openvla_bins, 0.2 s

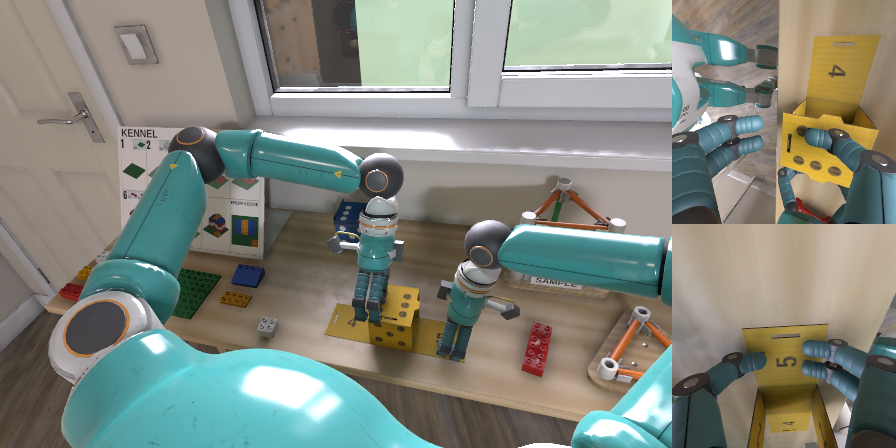R 206 209 761, -9 76 64, -30 59 -75, 34, tips 0 -26 130, 12 26 130, -12 25 130. L 66 151 709, -1 95 30, 33 -28 90, 40, tips 0 29 130, 12 -28 131, -12 -28 131. Base. Camera 659, -12 -78 -61

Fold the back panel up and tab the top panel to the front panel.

128 128 128 128 128 128 77 128 128 128 128 128 128 128 128 128 128 127 128 128 128 128 82 128 128 128 128 128 128 128 128 128 128 128 128
